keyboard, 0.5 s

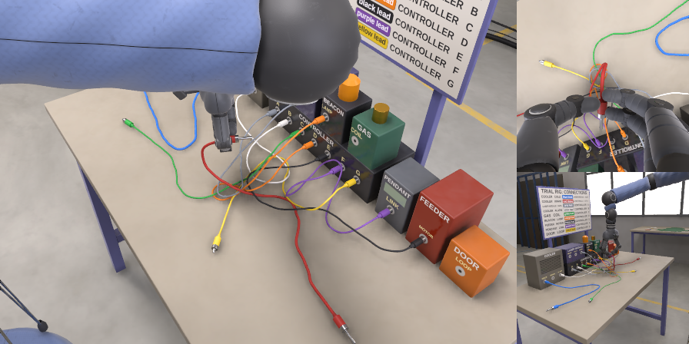R -69 721 829, 9 100 2, -7 -1 100, 5, tips 0 -16 159, 15 8 162, -15 15 160. Base. Camera 874, 0 70 71, 100 0 0

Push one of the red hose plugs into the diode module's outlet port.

> d50 r8 w120 q24 x5 thumb 0 1 -1 index 0 -1 -1 middle 0 -1 -1
